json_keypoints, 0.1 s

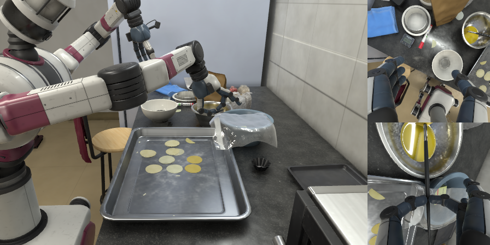R 755 123 98, 44 11 -89, 85 28 45, 2, tips 0 -12 129, 23 78 145, 0 7 130, -23 78 145. L 503 372 235, 29 13 -95, 40 -92 0, 99, tips 0 59 145, 23 -58 147, 0 -58 146, -23 -58 147. Camera 600 -813 460, 3 92 -40, 100 -4 0
{"right": {"points": [701.5, 109.3, 204.5, 745.2, 119.5, 92.7, 763.8, 125.7, 102.6], "thumb": [0.0, -12.2, 128.7], "index": [23.0, 77.5, 145.1], "middle": [0.0, 7.5, 129.6], "ring": [-23.0, 77.9, 144.8]}, "left": {"points": [467.6, 356.3, 348.8, 526.6, 316.9, 235.1, 478.7, 426.2, 235.0], "thumb": [0.0, 59.0, 145.4], "index": [23.0, -57.9, 147.0], "middle": [0.0, -58.1, 146.5], "ring": [-23.0, -57.8, 147.1]}}

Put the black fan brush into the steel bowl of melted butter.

{"right": {"points": [701.6, 109.2, 204.6, 746.1, 119.8, 93.2, 763.0, 125.3, 102.3], "thumb": [0.0, -8.9, 126.9], "index": [23.0, 77.8, 144.9], "middle": [0.0, 2.4, 127.2], "ring": [-23.0, 77.9, 144.7]}, "left": {"points": [467.5, 356.3, 349.0, 526.5, 316.7, 235.3, 478.5, 426.4, 235.2], "thumb": [0.0, 58.7, 145.0], "index": [23.0, -57.4, 146.9], "middle": [0.0, -57.4, 146.8], "ring": [-23.0, -57.6, 146.7]}}
